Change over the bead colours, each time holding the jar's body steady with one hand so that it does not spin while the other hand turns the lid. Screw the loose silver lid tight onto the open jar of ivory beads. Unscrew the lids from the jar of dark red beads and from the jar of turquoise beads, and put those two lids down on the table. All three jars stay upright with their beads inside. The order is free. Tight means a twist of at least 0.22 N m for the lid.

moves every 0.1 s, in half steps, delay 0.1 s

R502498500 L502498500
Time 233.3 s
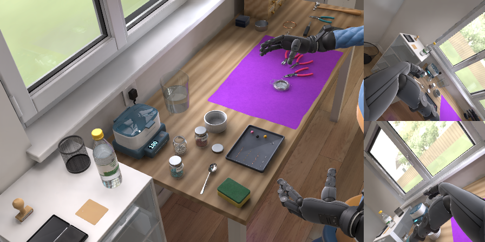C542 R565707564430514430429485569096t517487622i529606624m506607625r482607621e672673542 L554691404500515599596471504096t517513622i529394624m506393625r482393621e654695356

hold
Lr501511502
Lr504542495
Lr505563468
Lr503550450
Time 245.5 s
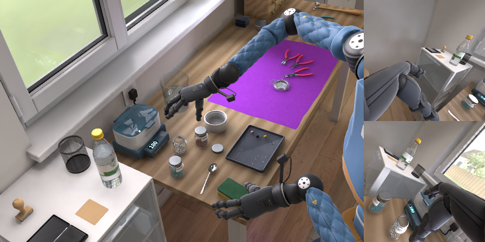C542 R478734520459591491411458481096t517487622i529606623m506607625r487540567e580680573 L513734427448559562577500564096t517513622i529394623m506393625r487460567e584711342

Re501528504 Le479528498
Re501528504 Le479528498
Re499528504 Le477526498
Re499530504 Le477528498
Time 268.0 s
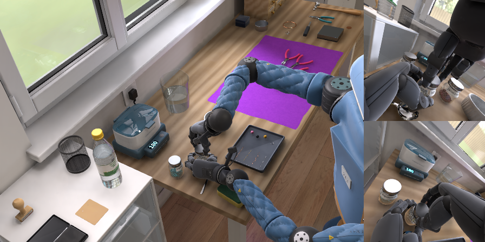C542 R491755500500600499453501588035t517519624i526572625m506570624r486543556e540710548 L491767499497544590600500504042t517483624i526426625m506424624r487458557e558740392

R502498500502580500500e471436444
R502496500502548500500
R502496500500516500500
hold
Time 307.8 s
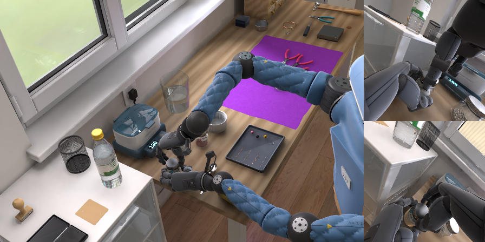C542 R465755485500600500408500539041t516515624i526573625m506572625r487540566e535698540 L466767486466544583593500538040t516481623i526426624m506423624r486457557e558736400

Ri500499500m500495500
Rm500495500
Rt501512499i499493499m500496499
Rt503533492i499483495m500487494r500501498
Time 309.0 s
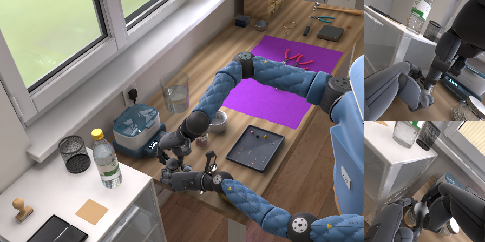C542 R465755485500600501408500539032t516519623i526570625m506565624r487541559e535698540 L466767486466544583593500538039t519481623i526426624m506424624r486457557e558736400

R502494498
hold
Rr500501499 Lt505448475
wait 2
Rt502522495i499487497m500491497
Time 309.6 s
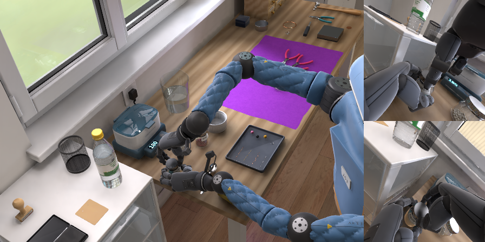C542 R465755485500600501408500539032t516519623i526570625m506565624r486542556e535698540 L466766486466544583593500538039t519481623i526426624m506424624r486457557e558736400

Rt500501500i500500501m500499500
Rt500499500i500501500m500501500
Rt500499500i500501500m500501500
Rt500500499i500502499m500502499 Lt504448475
Rt500499499i500503499m500502499
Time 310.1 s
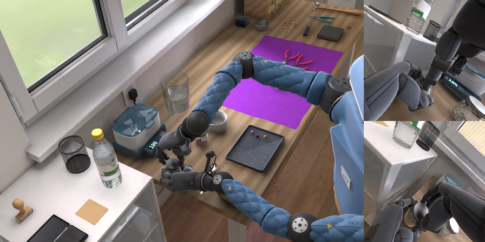C542 R465754485500600500408500539038t516515624i526572625m506567625r486542556e535698540 L466767486466544583593500538039t518481623i526426624m506424624r486457557e558736400

Rt501496500i501507500m500510500r500499504
Rt501495500i501509500m500515500r500499505
Ri501506500m500511500r500499505
Rt501500500m500505500r500499506
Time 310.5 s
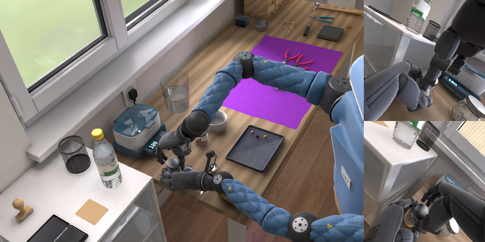C542 R465754485500600500408500539052t517511623i527580625m506579624r487541561e535698540 L466766486466544583593500538039t515481623i526427624m506423624r486457557e558736400

Rr500499505
Rt500502501
Rt500502500i500499500
Rr500500501
Lt509448475i498529490m500529488
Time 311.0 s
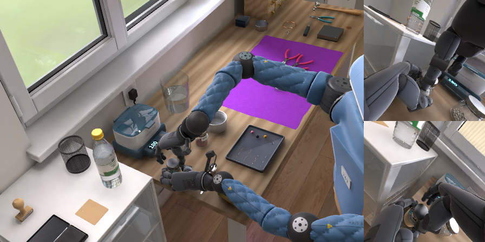C542 R465754485500600500408500539053t517512624i527581625m506582624r487540566e535698540 L466766486466544583593500538039t515481623i526427624m506423624r486457557e558736400

hold
R501496496
R500496490
R500496490
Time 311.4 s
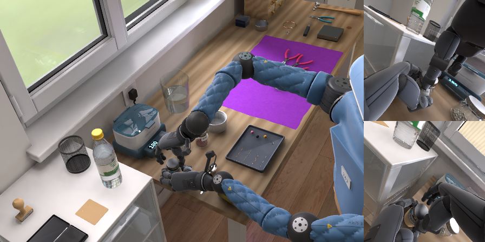C542 R465754485500600500408500539052t517513623i527581625m506582624r487540567e535698539 L466767486466544583593500538039t515481623i526427624m506423624r486457557e558736400

R501496494
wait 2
Rt499503500i500497500m500498500
Rt499505500i500495500m500495500
Ri500495500
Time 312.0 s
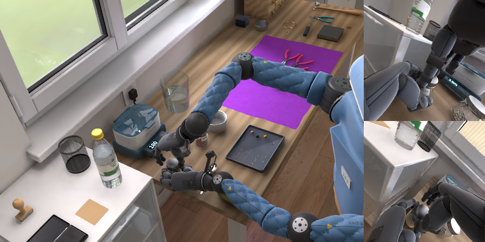C542 R465754484500600500408500539051t517513623i527580625m506581624r487540567e534698538 L466767486466544583593500538039t515481623i526427624m506423624r486457557e558736400

Rt500499500i500495500m500495500
Ri499495500m500496500
Ri499495500m500496500
Ri499494500m500496500
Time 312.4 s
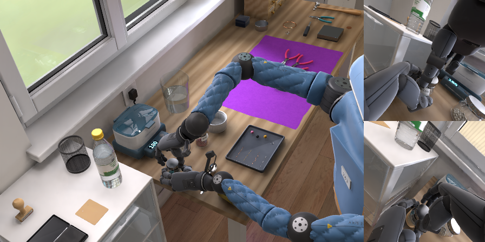C542 R465754484500600500408500539044t517514623i526573625m506575624r487540567e534698538 L466767486466544583593500538039t515481623i526427624m506423624r486457557e558736400

Ri499494500m500496500
Ri499494499m500496500
Ri500500499m500496500
Rm500496500 Lt510448474
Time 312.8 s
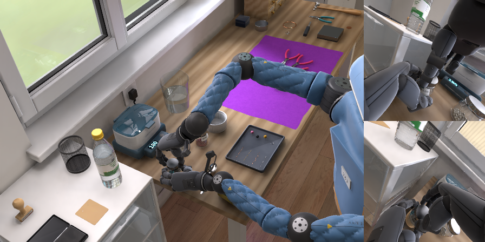C542 R465754484500600500408500539040t517513623i525568625m506570624r487540567e534698538 L466766486466544583593500538039t515481623i526427624m506423624r486457557e558736400

Rt502523496i499489497m500492497r500500499
Rt504542488i498478494m500483493r500500497
Rt504542487i498477493m500482492
Rt504541486i498476492m500480491r500500497
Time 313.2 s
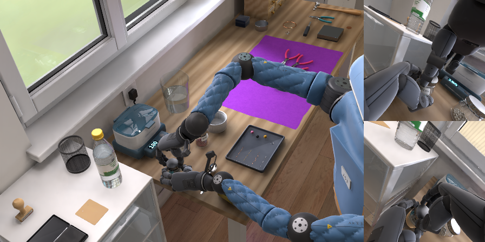C542 R465754484500600500408500539035t517516623i525568624m506569624r487540565e534698538 L466767486466544583593500538039t518481623i526427624m506424624r486457557e558736400

Rr500500497
Rt505546483i498474490m500478490r500500497
Rt506550479i498471488m500475488r500500497
Rt508554474i497469486m500473486r500500497
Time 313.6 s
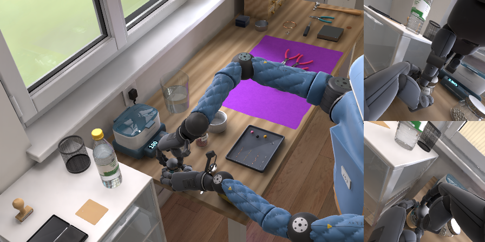C542 R465754484500600500408500539034t516517623i525567625m506569624r487540562e534698538 L466767486466544583593500538039t518481623i526427624m506424624r486457557e558736400

R502498500
R502506500r500501498 Lt506448474
R502512502500498500500
R503514504500484500500
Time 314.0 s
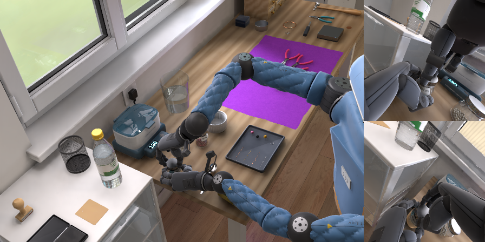C542 R465754483500600500408500539034t516517623i525567625m506569624r487540558e534698538 L466767486466544583593500538039t518481623i526427624m506424624r486457557e558736400

R503512504500470500500i497470487r500501499
R505510503502464500500
R505508503502464500500
R503508504500468500500
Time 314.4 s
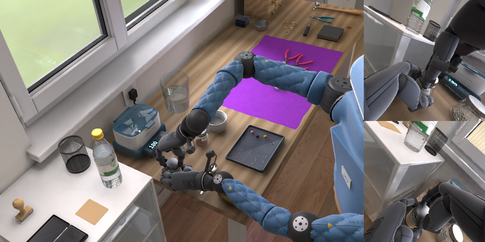C542 R465755484500600500402500522033t516517623i525566624m506568624r487542557e536699542 L466767486466544583593500538039t517481623i526427624m506424623r486457557e558736400

R503508504500472500500
hold
R503508504500494502500
hold
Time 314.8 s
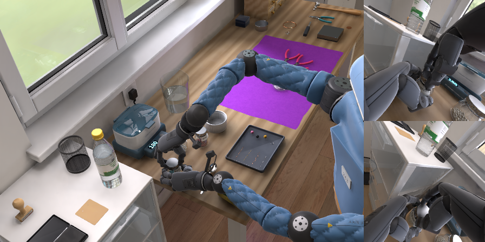C542 R465755484500600500400500503033t517517623i525567624m506568624r487542557e539700546 L466767486466544583593500538039t517481623i526427624m506424623r486457557e558736400

R503508504502500500500
hold
hold
R507504503502474500500t506552476i498472488m500476489r500501499e508498511
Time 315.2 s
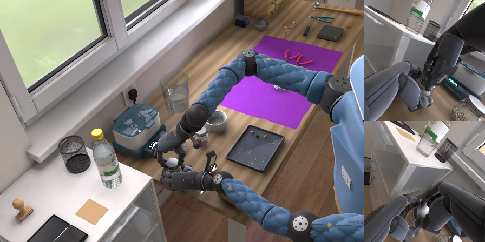C542 R465755484500600500400500502033t517517623i525567624m506568624r487542557e539701546 L466767486466544583593500538039t517481623i526427624m506423623r486457557e558736400

R509500502502448500500t505547482i498475491m500479491
R509500504500438500500t504540487i498478493m500482493e516498521
R507500503500432500500t503533491i498482495m500485495
R505500503500430500500t502526494i499484496m500488496 L503496493502500500500
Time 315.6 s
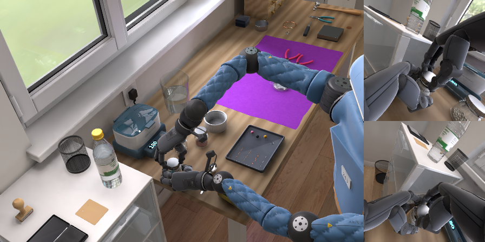C542 R466755484500600500404500471034t517517623i525567625m506569624r486543556e542700550 L466767486466544583593500538039t516481623i526427624m506424623r486457557e559736400

R505500503500432500500t501524495i499485496m500488496
R503500504500432500500t501522496m500489496
R503500504500430500500t500521496e482534479
R503500504500426500500t500519496i499486496m500490496e473550466 L501494494
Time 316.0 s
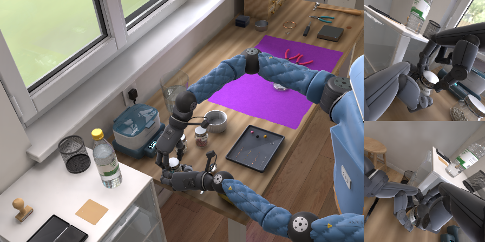C542 R466755484500600500432500427035t517517623i525568625m506569625r486543556e542703550 L466767486466544583593500538039t516481623i526427624m506424623r486457557e559736400

R503500504502422500500t500518497i499487497m500491497e466558450
R501500504502416500500
R501502504500412500500
R503500504500436500500
